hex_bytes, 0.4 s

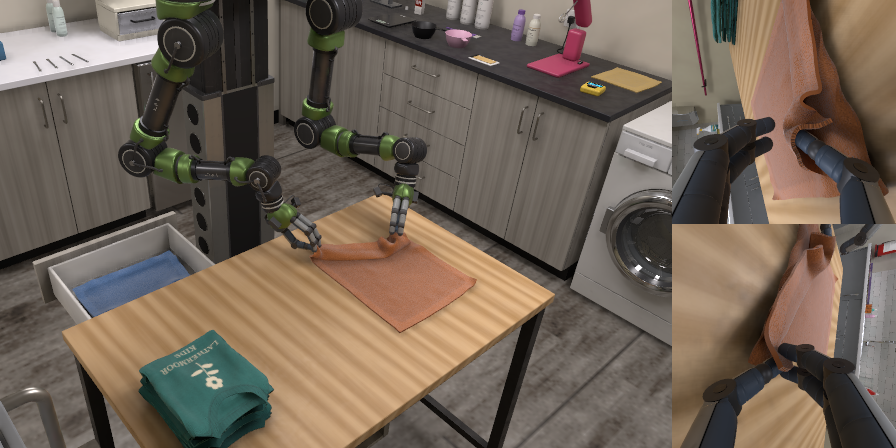R -10 983 1358, 77 56 -32, 50 -83 -25, 0, tips 0 -6 143, 12 3 146, -12 2 145. L 213 970 1418, -18 50 -85, 10 87 49, 20, tips 0 19 145, 12 -18 147, -12 -18 147. Base. Camera 1851, 3 56 83, 100 -5 0

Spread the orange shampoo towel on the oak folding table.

800800800800800800FFF8008008008008008008008008007FD82B82D7A4800800F858007C180080084680080083C7FA800800800
